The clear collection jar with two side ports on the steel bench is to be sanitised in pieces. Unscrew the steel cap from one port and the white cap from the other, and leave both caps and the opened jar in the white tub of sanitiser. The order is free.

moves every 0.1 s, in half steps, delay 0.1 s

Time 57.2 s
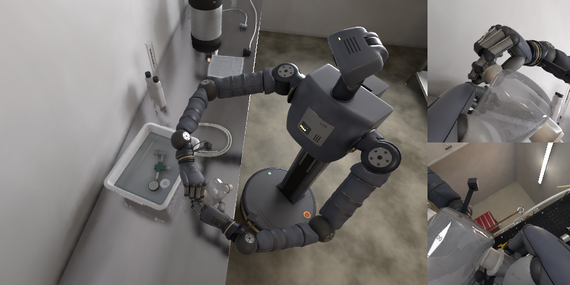C555 R489698325498572430551440438000t518532621i518546621m506547561r490542556l478542551e498691446 L498714338480536591590544502073t514498624i521411625m503409625r487407621l473410609e603729310

Lt502465497l499501500
Ri503487493r500501500
L501496504
L501496504502504502500
R506502499492498497500 L499496508511508505500
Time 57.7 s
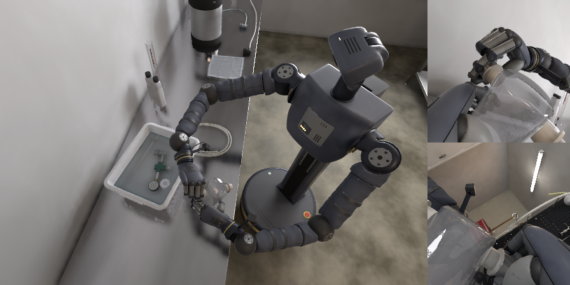C555 R489698324500569427551437441000t519532622i518546621m506547561r490543556l478542551e499692446 L498714339480536591590544502073t516498624i521412625m503410625r487408621l473411609e603729310

R504504499487496496500 L498496512519510508500
R504506499485496496500 L496496515524512511500
R504506498485496496500 L496494515524514511500
R506506497485494496500 L498492514524514511500
R506506499485496496500 L498490512521512509500
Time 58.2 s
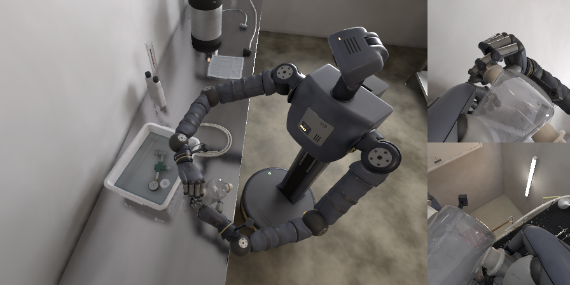C555 R489698325504563422550432447000t519532622i518546621m506547561r490543556l478542551e501698445 L497714341487519597587550502073t516499624i520412625m503410625r487409621l472411609e598730318

R504506499490498497500 L499492508515508506500
hold
Rt497523492i502488494
R506504499496500501500
hold
